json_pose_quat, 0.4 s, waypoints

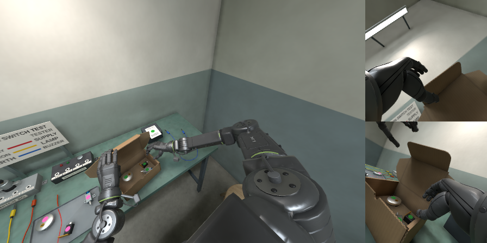R 538 -161 932, 27 58 -77, 68 44 58, 31, tips 13 17 104, 18 60 105, 3 60 105, -10 61 102, -23 61 91. L 502 -15 1073, 89 -27 -37, -33 18 -93, 64, tips 13 -2 105, 17 -77 106, 4 -80 106, -10 -79 102, -24 -80 90. Base. Camera 121 -54 1503, 61 -47 -64, -61 -79 0
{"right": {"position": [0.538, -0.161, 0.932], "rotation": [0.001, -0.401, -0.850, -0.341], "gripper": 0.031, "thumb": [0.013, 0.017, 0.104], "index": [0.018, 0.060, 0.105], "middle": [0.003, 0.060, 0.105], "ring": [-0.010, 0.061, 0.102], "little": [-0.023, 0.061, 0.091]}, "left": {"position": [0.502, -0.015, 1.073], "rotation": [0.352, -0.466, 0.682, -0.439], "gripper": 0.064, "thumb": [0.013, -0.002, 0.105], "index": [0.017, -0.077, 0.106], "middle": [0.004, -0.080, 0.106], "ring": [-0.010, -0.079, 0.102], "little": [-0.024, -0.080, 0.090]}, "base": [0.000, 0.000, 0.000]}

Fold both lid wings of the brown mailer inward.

{"right": {"position": [0.544, -0.176, 0.965], "rotation": [0.024, -0.435, -0.821, -0.369], "gripper": 0.018, "thumb": [0.013, 0.028, 0.102], "index": [0.018, 0.054, 0.104], "middle": [0.003, 0.055, 0.104], "ring": [-0.010, 0.057, 0.102], "little": [-0.023, 0.059, 0.091]}, "left": {"position": [0.527, 0.036, 1.072], "rotation": [0.234, -0.558, 0.648, -0.462], "gripper": 0.029, "thumb": [0.013, -0.022, 0.105], "index": [0.017, -0.062, 0.106], "middle": [0.004, -0.061, 0.106], "ring": [-0.010, -0.060, 0.102], "little": [-0.023, -0.062, 0.092]}}
